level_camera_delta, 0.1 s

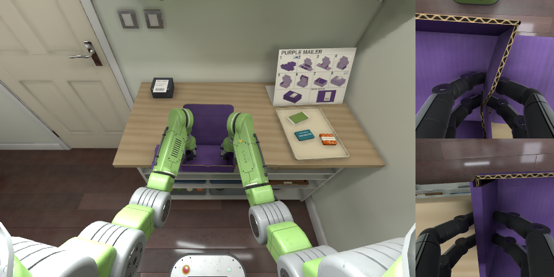R 110 720 451, 0 99 14, -100 -1 3, 17, tips 18 -15 144, 18 18 145, -18 16 145, -18 -14 144. L -96 743 460, 0 100 1, -100 1 -1, 0, tips 17 9 145, 18 -5 145, -18 -7 146, -18 7 145. Base. Head 0 53. Camera 759, 0 80 60, 100 0 0

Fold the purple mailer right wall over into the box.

R504501501500500499485t500508497i500477490m500476489r500518492 L499511498499500500501t501488495i500517491m500519491r500481491 B500500500
